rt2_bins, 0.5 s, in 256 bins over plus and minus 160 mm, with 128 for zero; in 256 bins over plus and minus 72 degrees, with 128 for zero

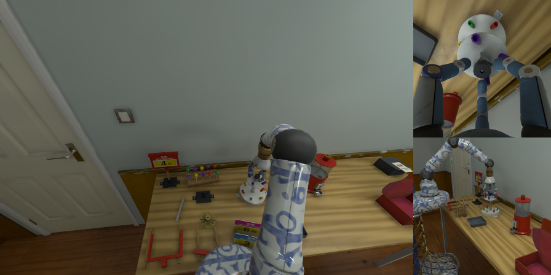R 527 -207 183, 1 -1 -100, 100 3 1, 42, tips 0 -29 147, 25 15 146, -25 15 146. Base. Camera 27 141 845, 80 -9 -59, -12 -99 0

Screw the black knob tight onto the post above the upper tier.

0 128 130 128 128 129 232 178 128 128 128 128 128 128 128 128 128 128 128 128
